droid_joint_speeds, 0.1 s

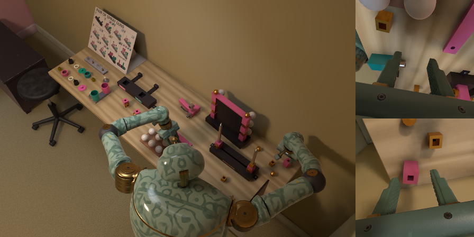R joints 109 50 -125 80 115 -69 70, 571 -387 93, 13 -4 -99, 38 92 1, 49. L joints 76 49 -81 94 127 -91 -50, 468 198 87, -20 -39 -90, 89 -45 0, 43. Torso joints 299. Base. Camera -411 -201 1641, 54 23 -81, 35 -94 -3

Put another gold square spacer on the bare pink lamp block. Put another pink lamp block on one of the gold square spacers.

[-0.23, -0.27, 0.04, -0.72, 0.56, -0.26, 0.18, 0.55, -0.24, 0.41, -0.04, 0.48, -0.38, 0.20, -0.06, 0.61, -0.002, 0.000, 0.000, 0.00]
